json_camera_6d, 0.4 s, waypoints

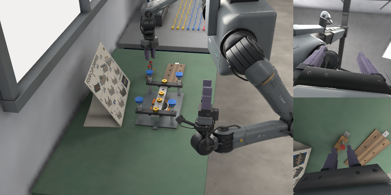R 21 -239 2268, 4 83 56, 83 -35 44, 30. L 206 -37 1306, 4 -96 -28, -14 27 -95, 94. Base. Camera 1191, -4 -83 -56
{"right": {"position": [0.021, -0.239, 2.268], "rotation": [-0.561, -0.445, 0.699, 0.827, -0.346, 0.443], "gripper": 0.030}, "left": {"position": [0.206, -0.037, 1.306], "rotation": [-0.990, -0.075, 0.123, -0.139, 0.270, -0.953], "gripper": 0.094}, "base": [0.000, 0.000, 0.000]}

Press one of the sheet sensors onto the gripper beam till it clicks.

{"right": {"position": [0.021, -0.233, 2.272], "rotation": [-0.561, -0.448, 0.696, 0.827, -0.346, 0.444], "gripper": 0.030}, "left": {"position": [0.206, -0.037, 1.306], "rotation": [-0.990, -0.075, 0.123, -0.139, 0.270, -0.953], "gripper": 0.094}, "base": [0.000, 0.000, 0.000]}
